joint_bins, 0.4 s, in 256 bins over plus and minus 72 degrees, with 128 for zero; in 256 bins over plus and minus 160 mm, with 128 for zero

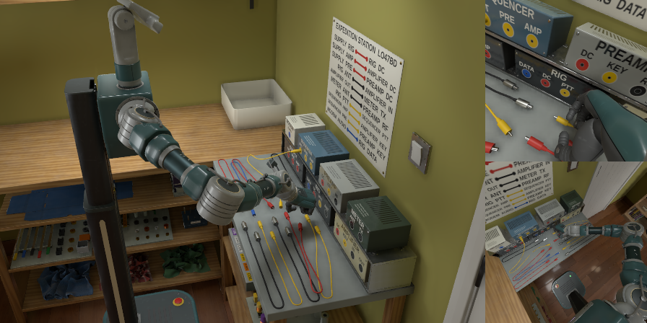R joints 65 59 -93 103 41 -34 71, 557 -162 51, 2 31 -95, 100 4 3, 10, tips 18 29 106, 17 65 108, 6 43 74, -10 40 66, -21 39 59. Torso joints 730. Base. Camera 72 -1411 1031, 19 84 -51, 97 -23 -1

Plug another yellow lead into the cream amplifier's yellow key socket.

125 122 128 114 134 134 126 28 128 128 128 128 128 128 128 128 128 128 128 128 128 128 128 128 128 128 128
